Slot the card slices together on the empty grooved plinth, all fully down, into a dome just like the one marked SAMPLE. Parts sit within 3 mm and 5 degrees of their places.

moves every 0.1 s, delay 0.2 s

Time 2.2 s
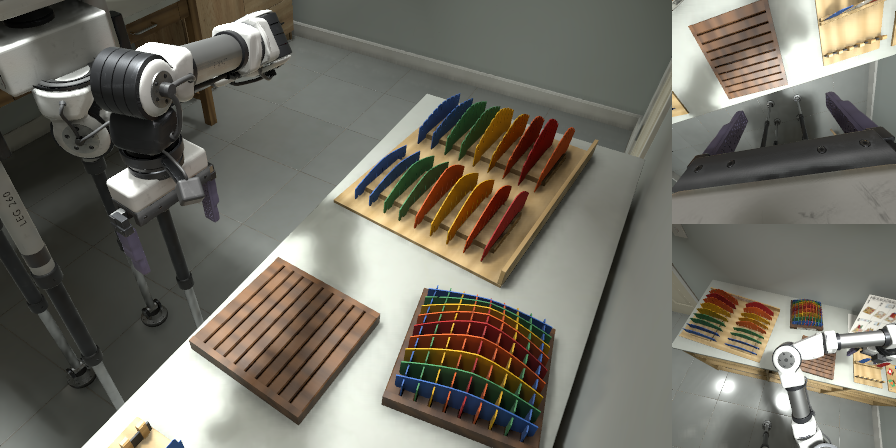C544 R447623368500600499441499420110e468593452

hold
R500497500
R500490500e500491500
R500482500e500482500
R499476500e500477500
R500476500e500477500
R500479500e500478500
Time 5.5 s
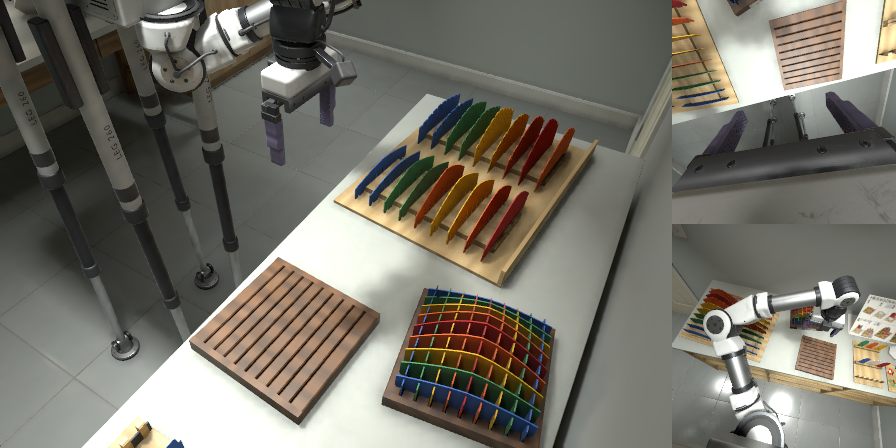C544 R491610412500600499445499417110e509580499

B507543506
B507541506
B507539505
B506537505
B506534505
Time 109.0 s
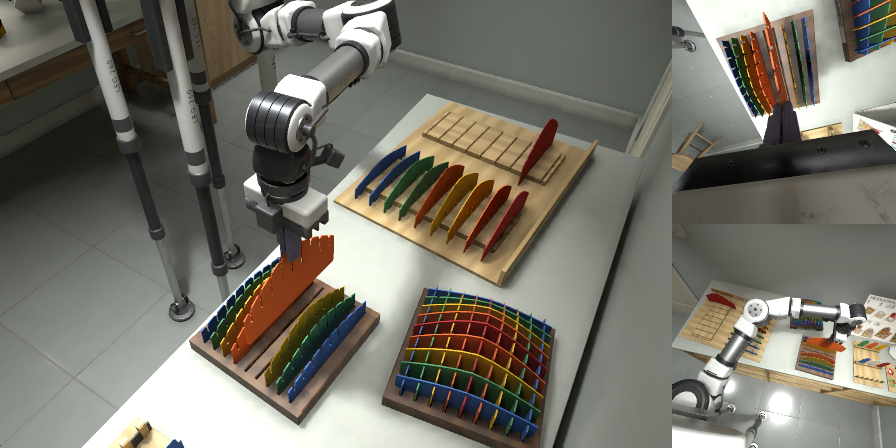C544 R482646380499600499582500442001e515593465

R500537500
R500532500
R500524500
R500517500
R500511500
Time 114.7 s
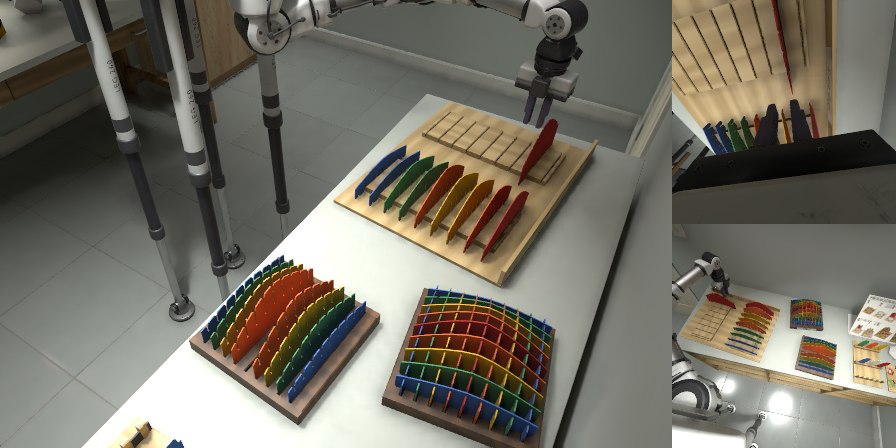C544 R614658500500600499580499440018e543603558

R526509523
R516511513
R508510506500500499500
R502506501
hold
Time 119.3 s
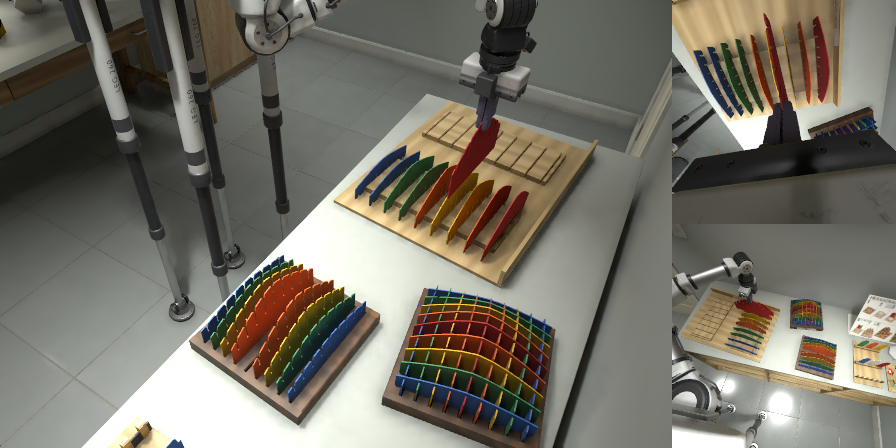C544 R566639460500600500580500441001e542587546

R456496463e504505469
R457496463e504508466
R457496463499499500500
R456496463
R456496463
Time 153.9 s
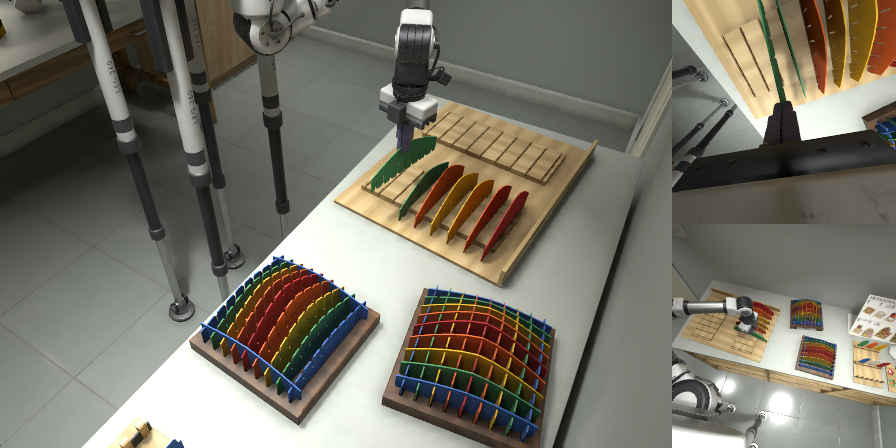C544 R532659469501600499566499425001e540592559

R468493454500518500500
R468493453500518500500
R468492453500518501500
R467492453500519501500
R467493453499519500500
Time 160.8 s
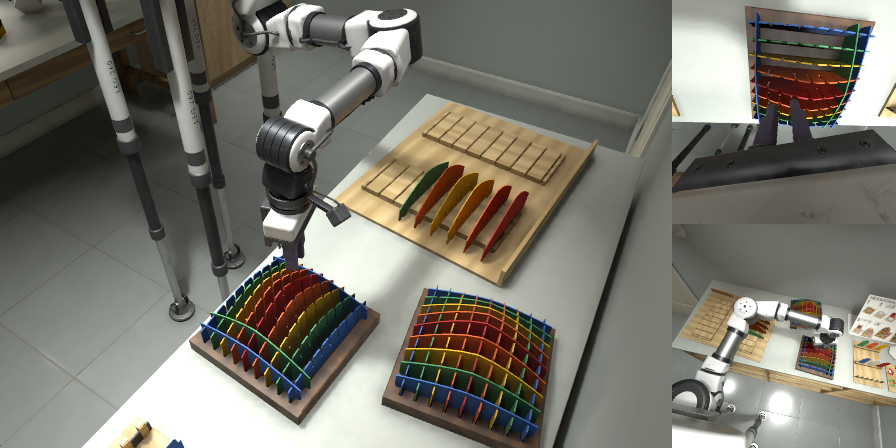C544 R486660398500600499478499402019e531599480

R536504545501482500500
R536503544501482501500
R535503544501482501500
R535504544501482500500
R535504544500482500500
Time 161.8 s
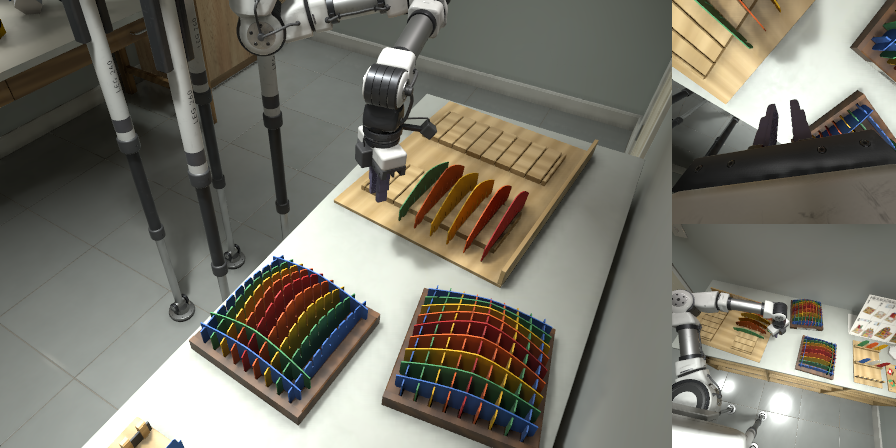C544 R524664444500600499543499410019e546596535

R535503543500482500500
R534504542500482500500
R532506540501483500500
R527509534501486500500
R520512526501489500500
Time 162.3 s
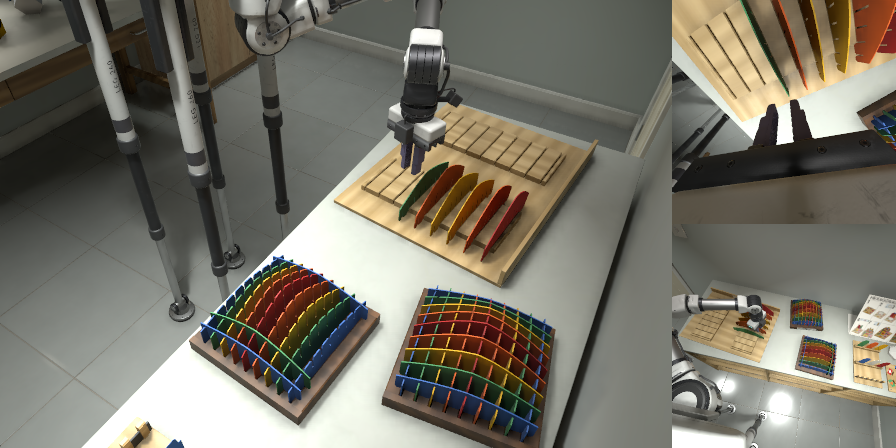C544 R542666467500600499570499429019e541596560

R512512515500494500500
R506510506500497499500
R502506502
hold
hold
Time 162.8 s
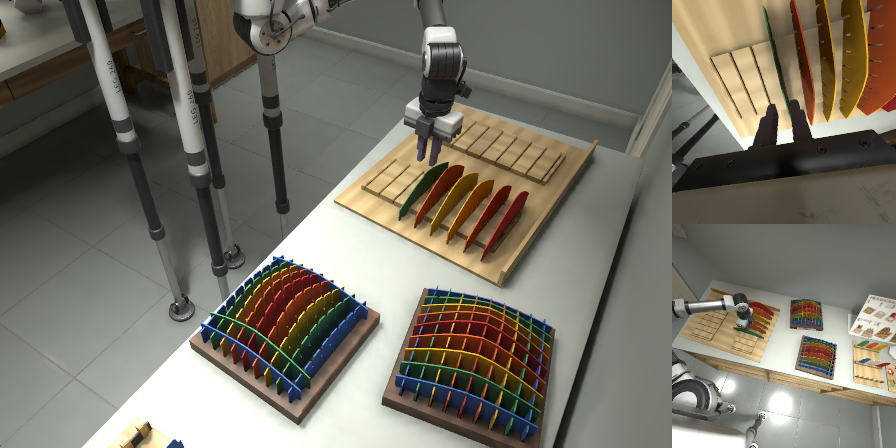C544 R550671477501600499580499440019e539598566

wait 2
R500504500
R500509500
R500513500
R500516500
R500518500
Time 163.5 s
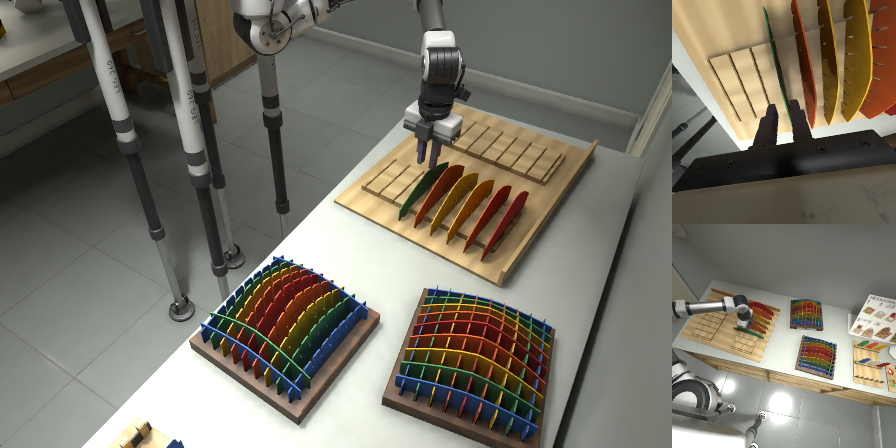C544 R550674477501600499580499440019e539600566

R500517499
R500513500
R500508500
R499504500
hold
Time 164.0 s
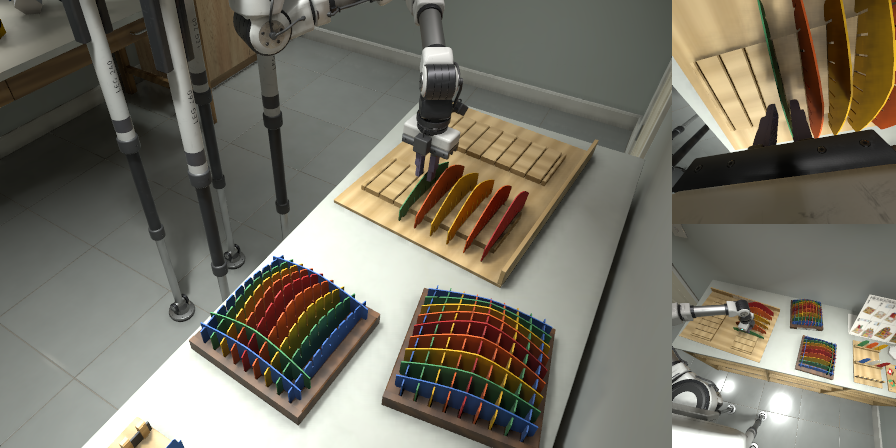C544 R550682477501600500580499439019e541603565

hold
R500500500500500500482
hold
hold
hold
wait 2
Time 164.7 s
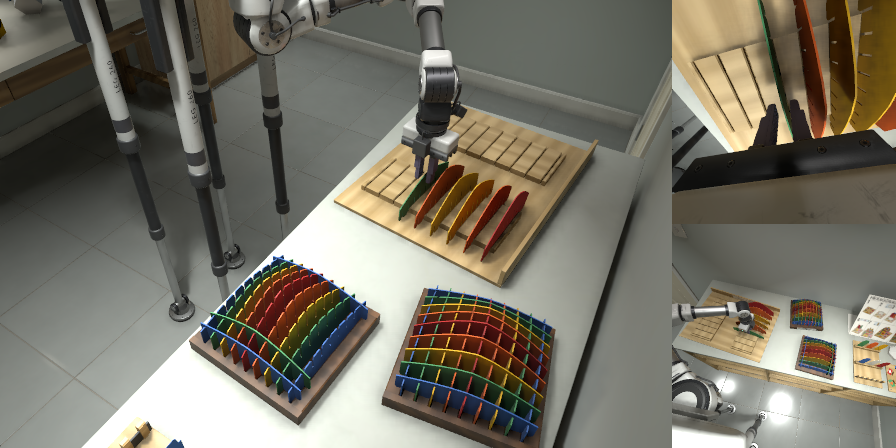C544 R549683477501600500580499439004e541604565

hold
hold
R500494500
R501486500
R500475500
R500465500
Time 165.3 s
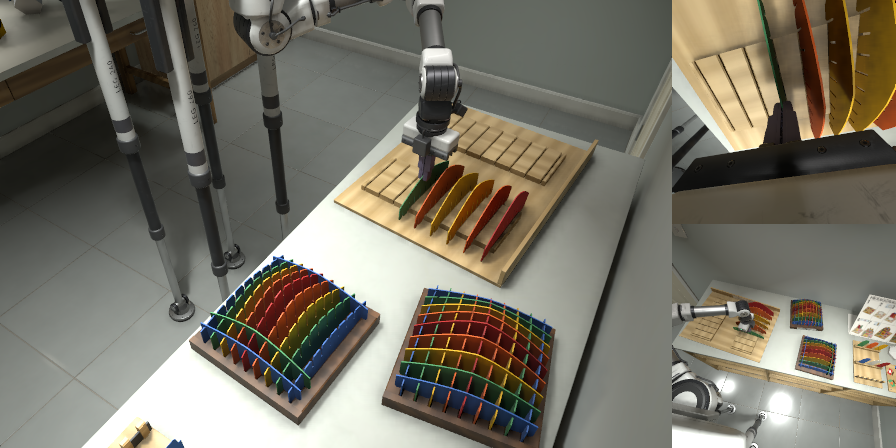C544 R550680477501600499580499440001e540602565

R498455497500502500500
R494451493500504501500
R486456483500509501500
R479466474500515500500
R474479468501518500500
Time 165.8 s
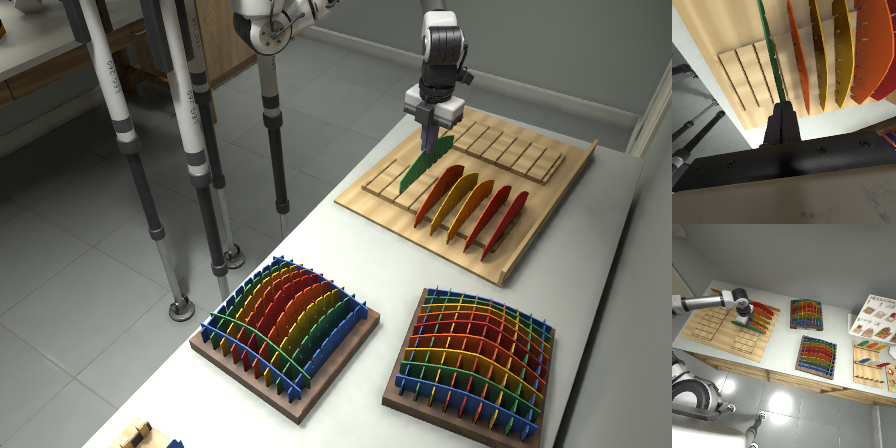C544 R547658474500600499575499434001e538592564

R472489467501519500500
R472494466500519500500
R472496467500519500500
R472496467500520500500
R472495466500520500500
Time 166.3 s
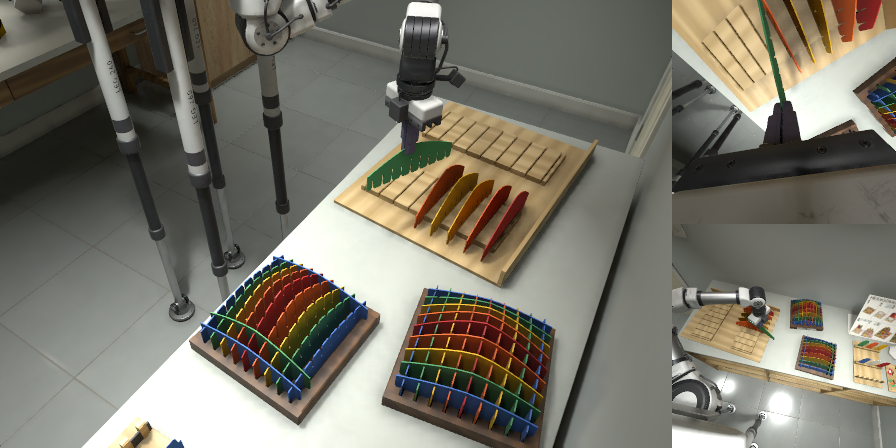C544 R532651456501600500549499413001e542589546

R472495466499519500500
R471496466499519501500
R472496467500519501500
R472496467500519500500
R472495466500519500500
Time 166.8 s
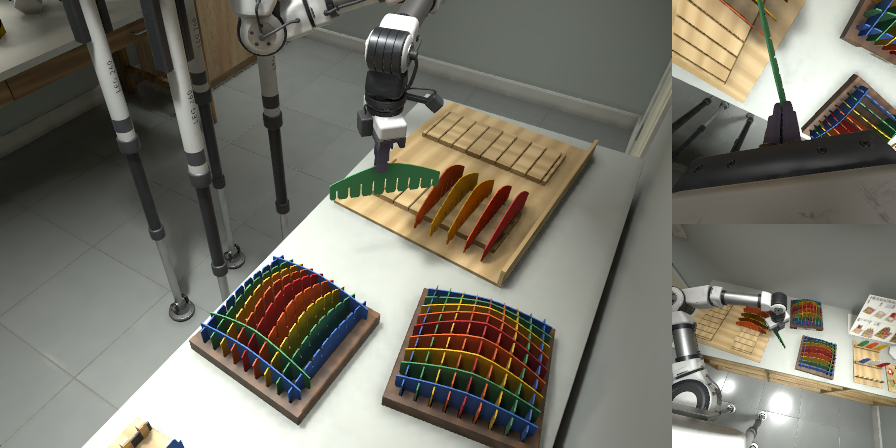C544 R517648438500600499515499401001e544590525

R471495466500519500500
R471496467499519500500
R472496467499519500500
R472495467500519500500
R472496466500519500500
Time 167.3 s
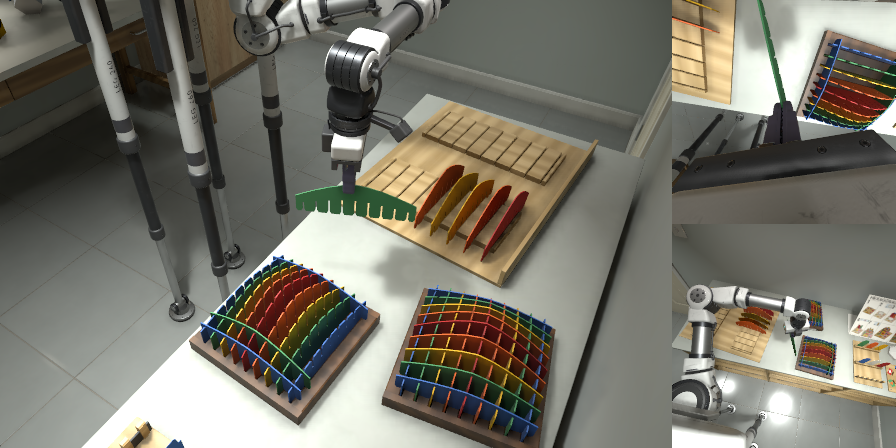C544 R502646420500600499479499402001e540591503

R473497467499519500500
R474499469499518500500
R478502474500515500500
R482506479500512500500
R489508487499508500500
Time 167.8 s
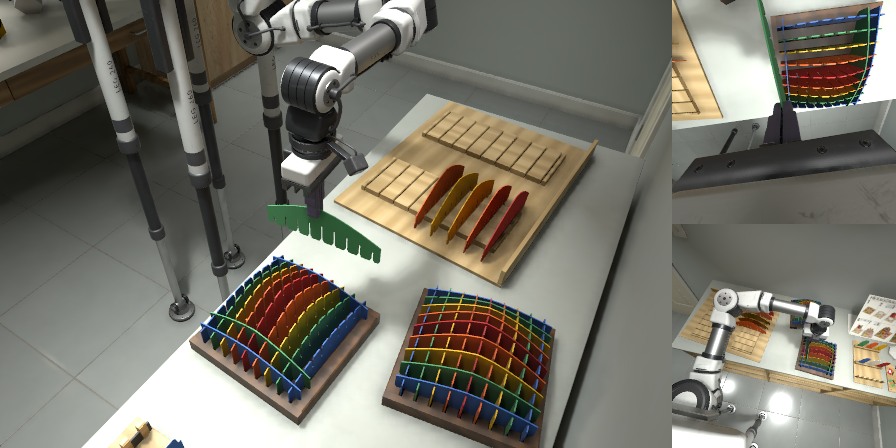C544 R489645404500600500449499414001e531593484

R495509493
R499506498500501500500
hold
hold
hold
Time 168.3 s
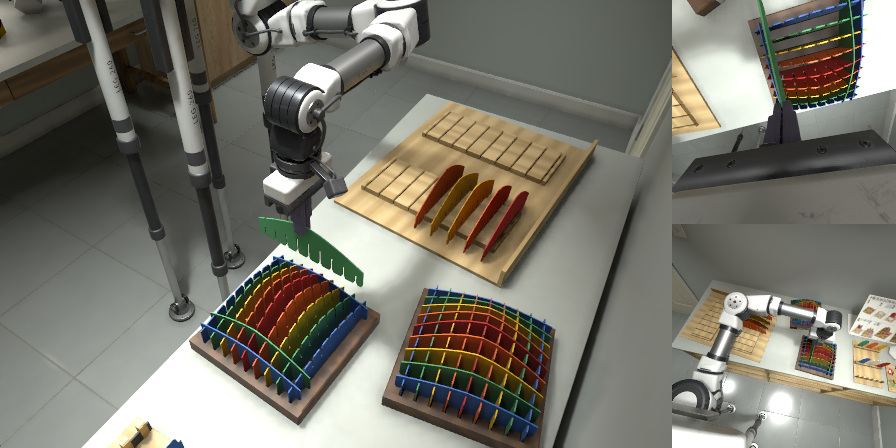C544 R486648400500600499442499418001e529595480

hold
R500506500
R500513500
R500521501
R500523501499500500500
R500520500
R500515500
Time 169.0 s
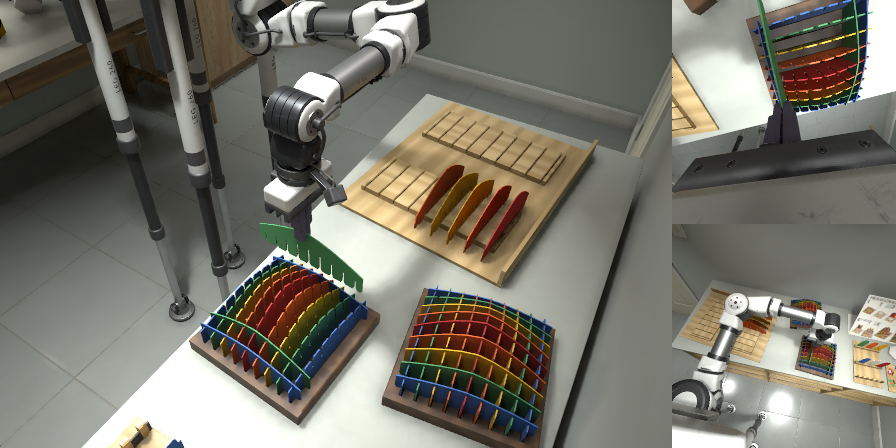C544 R485655400500600499442499418001e530598480

R499514500
R500515500
R500518500
R500520500
R500521500
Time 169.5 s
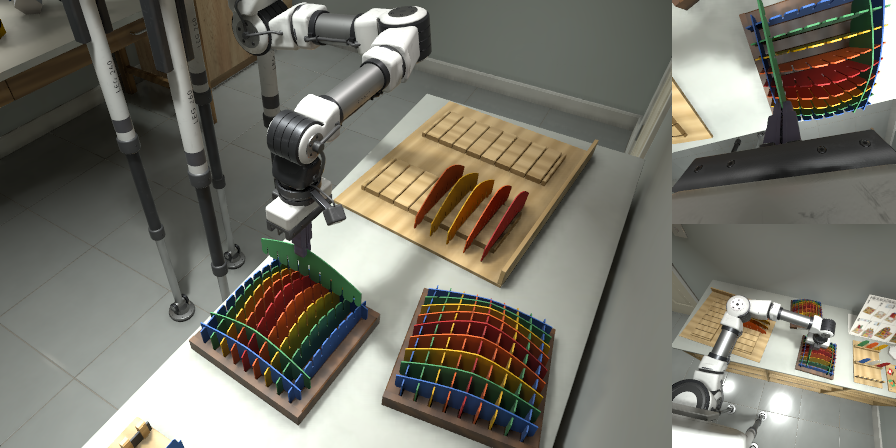C544 R485663400500600498442499418001e531603479

R500518500
R500514500
R500511500
R500509500
R500507500
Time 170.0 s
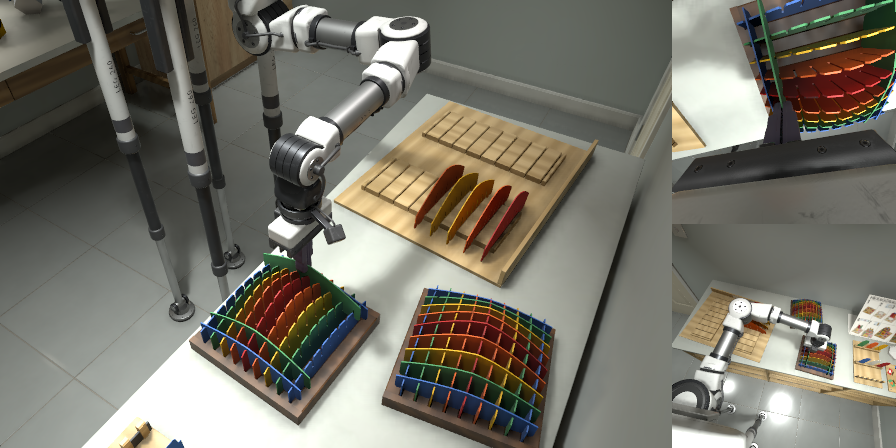C544 R486673400500600499442499418001e532607479

R500504500
hold
hold
R500502500
R500505500
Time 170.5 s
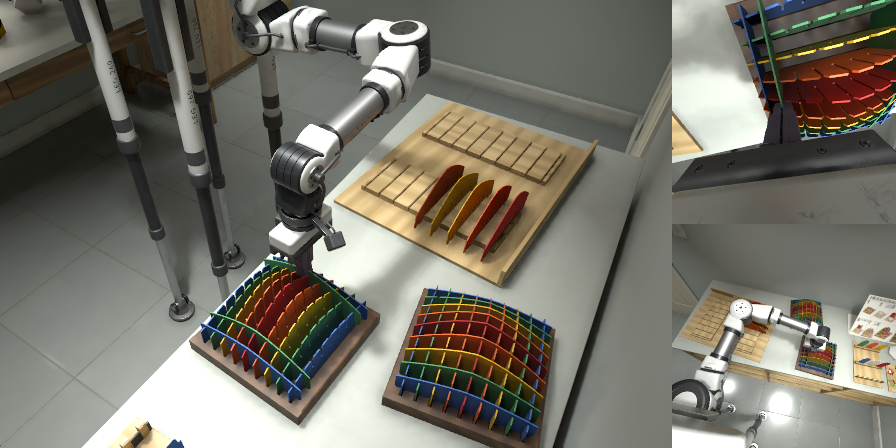C544 R486675400500600498442498418001e532608478

R500506500
R500505500500500500510
R500503500500500500508
hold
hold
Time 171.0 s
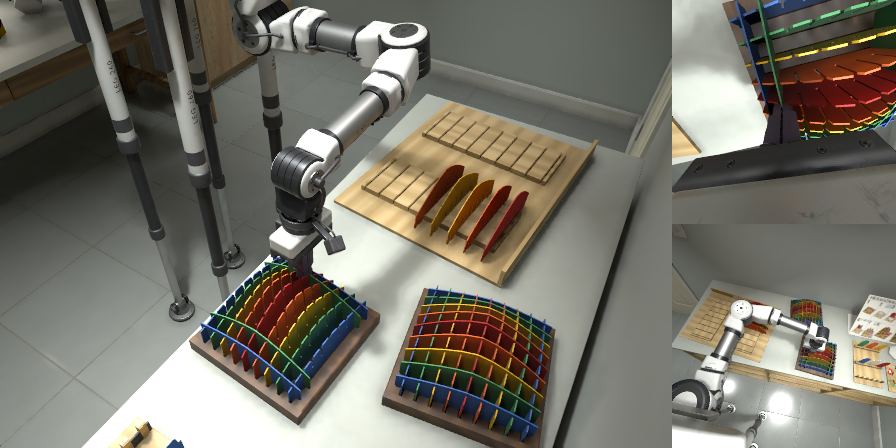C544 R486678400500600499442499418001e532609478

hold
hold
hold
hold
R500494500
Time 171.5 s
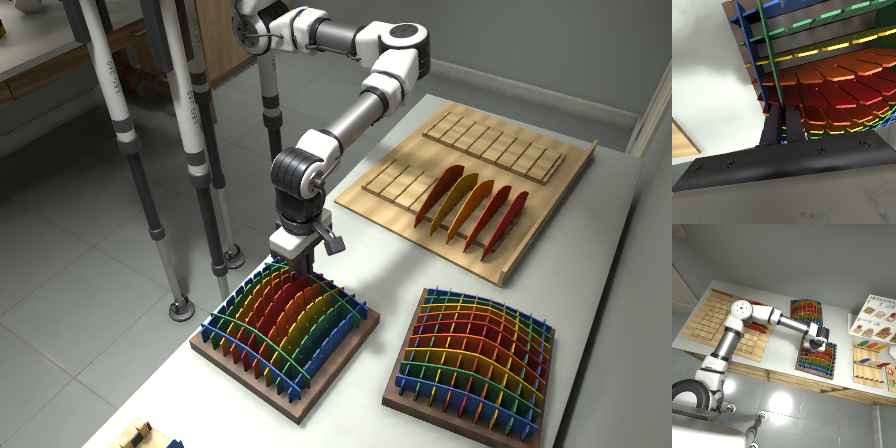C544 R486678400500600498442498418008e532609478

R500486500
R503474502500499500500
R507466506500496500511
R518468514500490500500
R528479523501484500500
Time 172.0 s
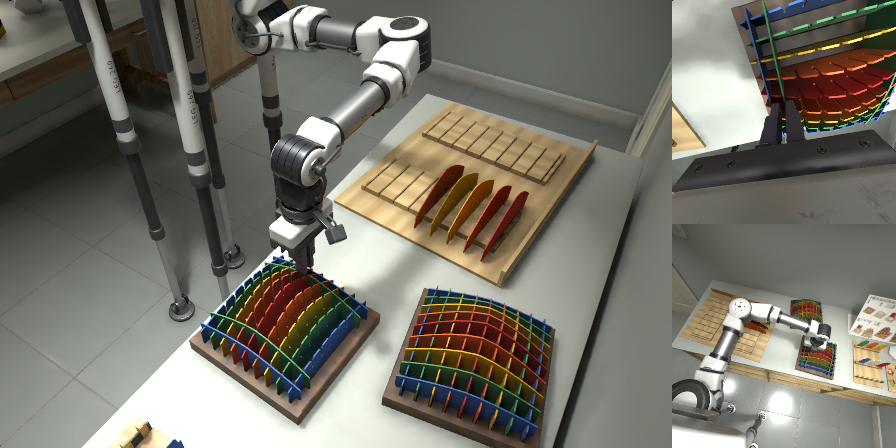C544 R487668401500600498444498417008e532604480

R534491527501481500500
R535498528500481500500
R535501528500481500500
R535502528500481500500
R535503528500481500500
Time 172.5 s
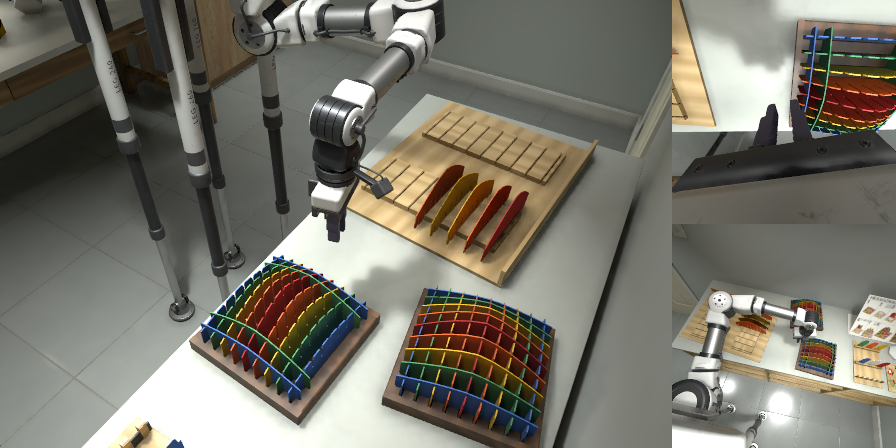C544 R504662415500600498474499404019e541599498

R535503528501481500500
R535502528501481500500
R535502528500481500500
R535502529500481500500
R535502529500481500500
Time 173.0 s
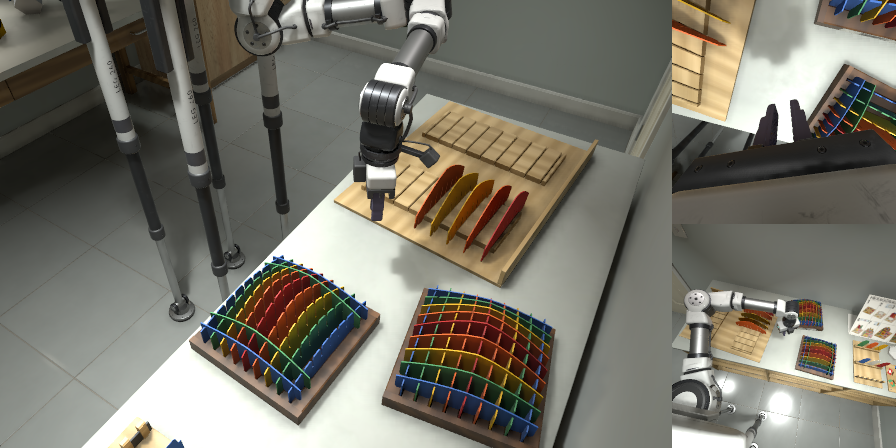C544 R522664430500600499509499400019e546598518

R535502528500481500500
R535503528501481500500
R535503528501481500500
R535502528500480500500
R535502528500480500500
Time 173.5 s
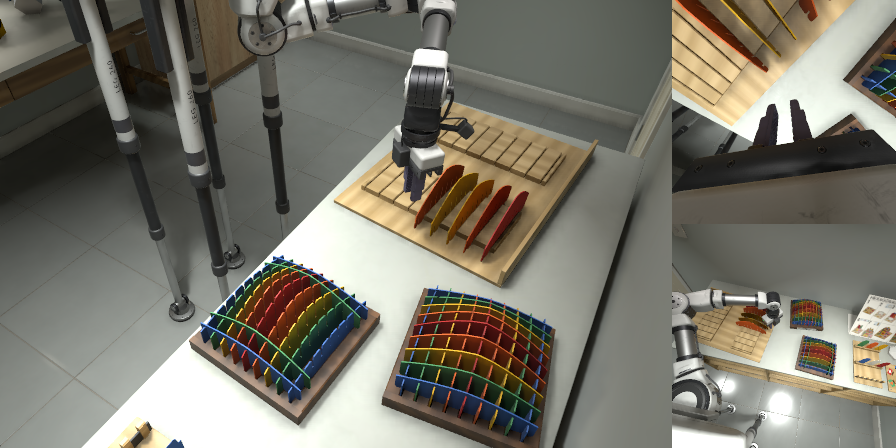C544 R541665445500600499543499410019e546598535

R535502528500481500500
R534503527500482500500
R533505526500482500500
R528508522500485500500
R522511518500488500500
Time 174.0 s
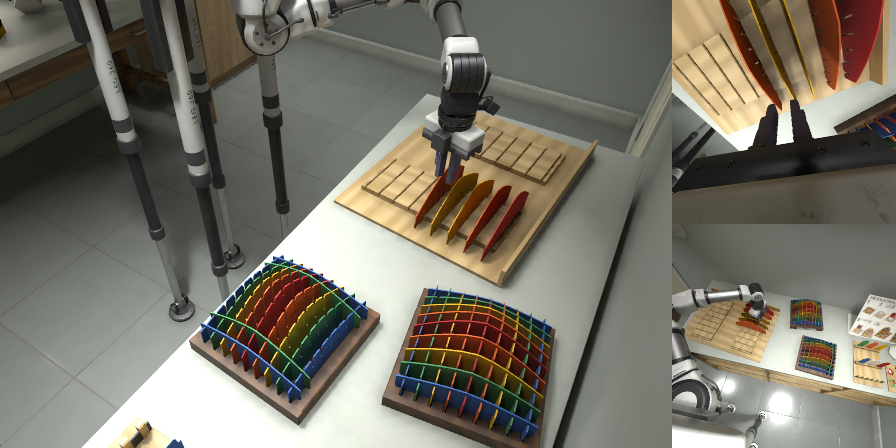C544 R559667460500600499571499430019e545598549

R513511511500493500500
R506510505500497499500
R502506501
R500502500
hold
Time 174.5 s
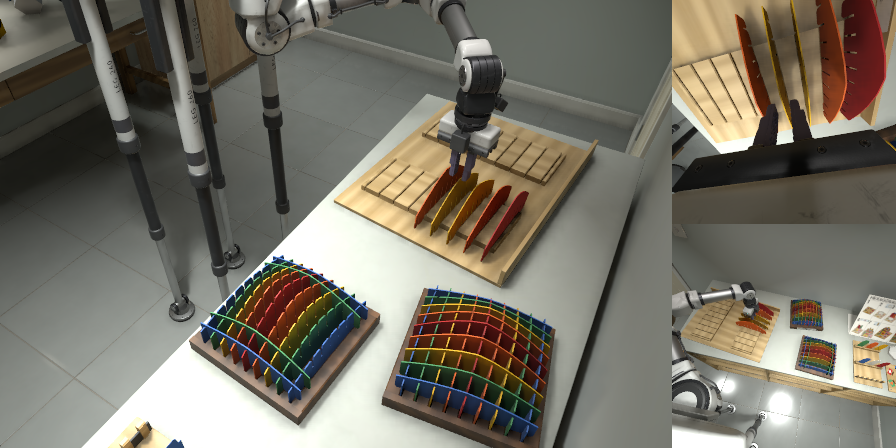C544 R566672465501600499579499439019e544601553

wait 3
R500504500
R500508500
R500513500
R500515499
R500513499
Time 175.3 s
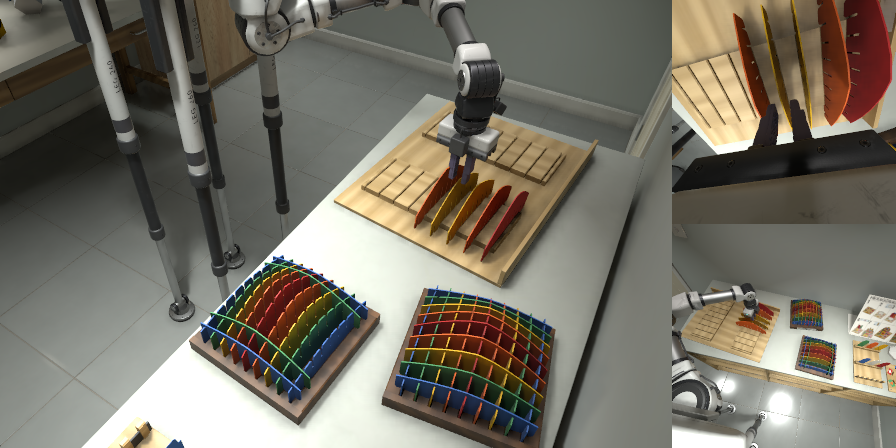C544 R565675465501600499579499439019e545602553

R500509500
hold
R500502500
R500500500500499500481
hold
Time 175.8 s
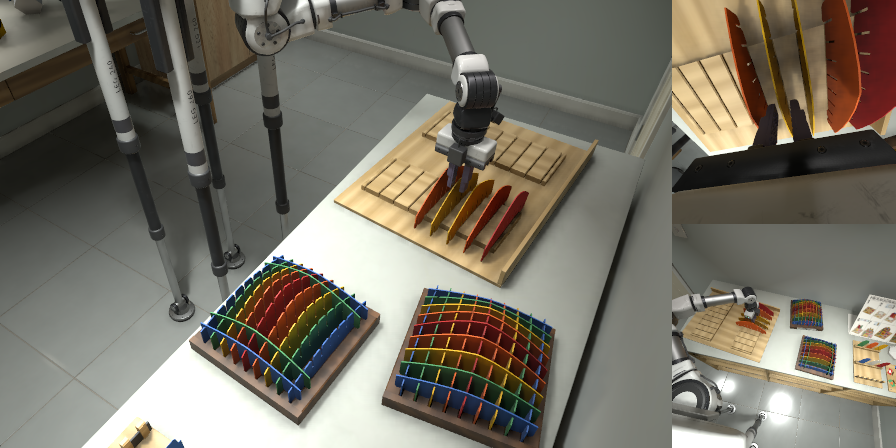C544 R565679465501600499579499439019e545604552

hold
hold
hold
hold
hold
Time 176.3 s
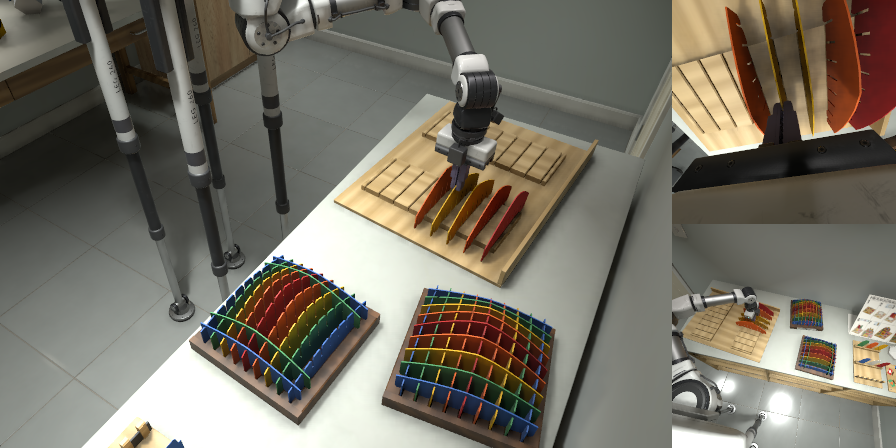C544 R565679465501600499580499440001e545604552

hold
R500494500
R500486500
R500474499500501500500
R497465497
R490459491501504500500
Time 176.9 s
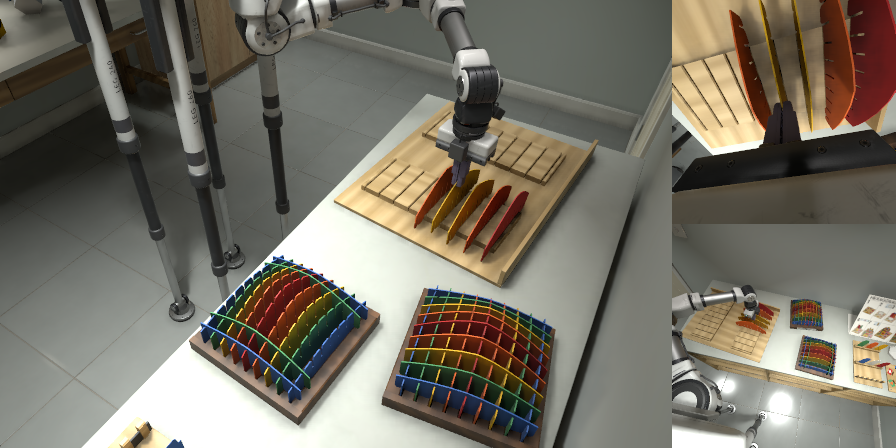C544 R565673465501600499579499439001e544601552

R481459483501509500500
R471468473500514500500
R464479467500516501500
R460487463500518501500
R459490462500519500500
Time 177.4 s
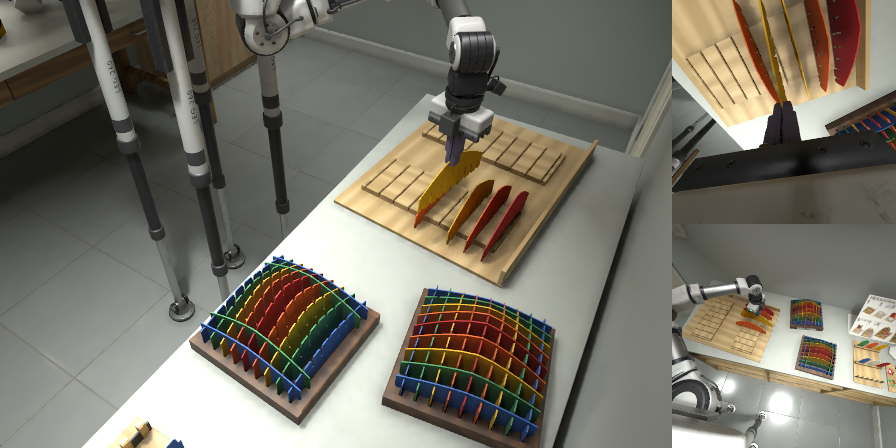C544 R554655454500600499567499426001e544593544

R459491463500519500500
R459491463500518500500
R459491463500518500500
R459491463500518500500
R459491463500519500500
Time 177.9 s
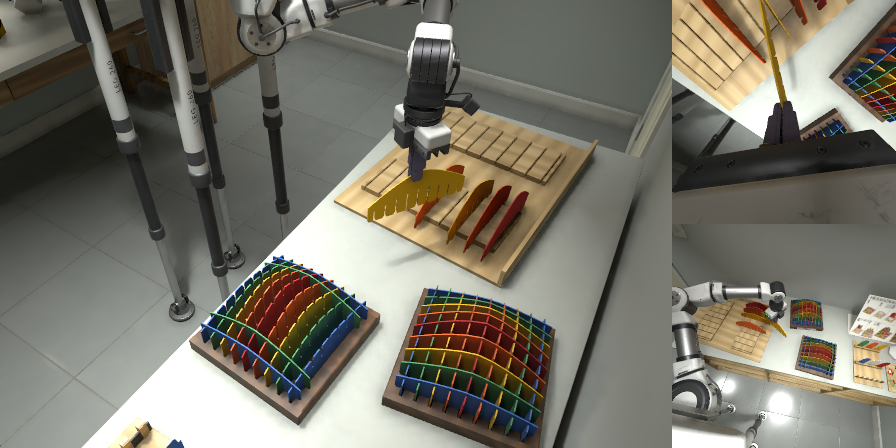C544 R532650434500600500538499408001e544591524

R459491462499519501500
R458491462499518501500
R459492463500518500500
R459491463500519500500
R459491463500519500500
